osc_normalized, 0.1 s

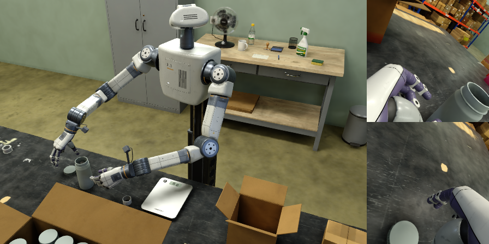R 640 -307 1035, 0 0 -100, 99 -14 0, 96, tips 15 -12 123, 23 106 124, 6 106 125, -10 40 71, -21 38 72. L 649 -65 1061, 3 -92 -38, -100 -3 0, 20, tips 15 -22 125, 15 -71 126, 7 -43 74, -10 -40 66, -22 -39 59. Base. Camera 1301 930 2036, -67 -52 -53, -60 80 -1

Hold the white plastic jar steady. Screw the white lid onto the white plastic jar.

[0.000, 0.000, 0.000, 0.000, 0.000, 0.000, -1.00, 0.000, 0.000, 0.000, 0.000, 0.000, 0.000, 0.000, 0.000, 0.000, -0.002, 0.002, -0.012, -0.002, -0.005, -0.006, 0.000, 0.000, 0.000, 0.000, 0.000, 0.000, 0.59, 0.000, 0.000, 0.000, 0.000, 0.000, 0.000, 0.000, 0.000, 0.000, 0.000, 0.000, 0.000, 0.000, 0.000, 0.000, 0.000, 0.000, 0.000]
